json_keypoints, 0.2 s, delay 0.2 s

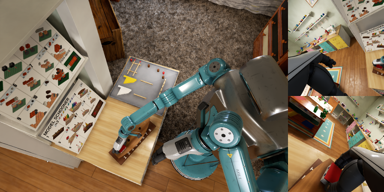R 631 -130 105, 2 3 -100, 86 51 3, 41, tips 14 16 124, 21 72 126, 4 73 126. L 448 71 670, 0 0 -100, -100 0 0, 96, tips 15 12 123, 21 -106 124, 4 -106 125. Base. Camera 568 146 1273, -15 -44 -88, -95 33 0
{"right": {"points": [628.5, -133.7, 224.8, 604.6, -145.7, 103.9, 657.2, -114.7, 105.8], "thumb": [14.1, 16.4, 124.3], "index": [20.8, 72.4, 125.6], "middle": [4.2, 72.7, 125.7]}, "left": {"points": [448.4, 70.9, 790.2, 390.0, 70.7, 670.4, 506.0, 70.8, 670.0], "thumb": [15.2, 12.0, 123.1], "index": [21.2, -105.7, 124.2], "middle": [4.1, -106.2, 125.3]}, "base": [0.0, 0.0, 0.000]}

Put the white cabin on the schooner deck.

{"right": {"points": [628.4, -134.0, 224.7, 604.2, -146.3, 103.8, 657.5, -115.0, 105.8], "thumb": [14.9, 15.5, 124.5], "index": [20.9, 74.0, 125.6], "middle": [4.2, 73.8, 125.8]}}
